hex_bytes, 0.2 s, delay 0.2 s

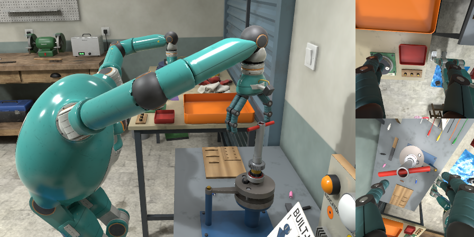R 199 364 833, 2 100 0, -89 1 -46, 110, tips 0 -64 145, 12 63 146, -12 63 147. L -38 474 1639, 1 100 -1, 1 -1 -100, 126, tips 0 75 145, 12 -74 147, -12 -74 147. Base. Camera 726, -1 38 92, 100 2 0

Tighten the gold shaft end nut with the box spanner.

9B98D87F28047FF78420F800800800800800800800800800800800800800800800000800800800800800800800800800800800800
